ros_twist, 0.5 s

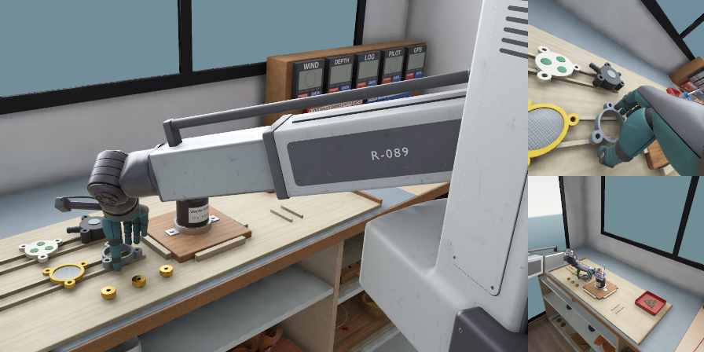R 551 481 31, 1 -1 -100, 98 -20 1, 70, tips 15 5 122, 21 90 122, 4 90 123, -12 91 119, -28 90 104. Base. Camera -399 533 572, 87 -31 -38, -32 -95 3

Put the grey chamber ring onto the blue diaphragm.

twist: {linear: {x: 0.001, y: 0.000, z: 0.000}, angular: {x: 0.00, y: 0.00, z: 0.01}}
gripper: {position: 0.058}
thumb: {thumb_x: 0.000, thumb_y: 0.002, thumb_z: 0.000}
index: {index_x: 0.000, index_y: -0.001, index_z: 0.001}
middle: {middle_x: 0.000, middle_y: -0.018, middle_z: -0.001}
ring: {ring_x: 0.000, ring_y: -0.021, ring_z: 0.000}
little: {little_x: 0.000, little_y: -0.018, little_z: 0.005}
cmd_vel: {linear: {x: 0.000, y: 0.000}, angular: {z: 0.000}}
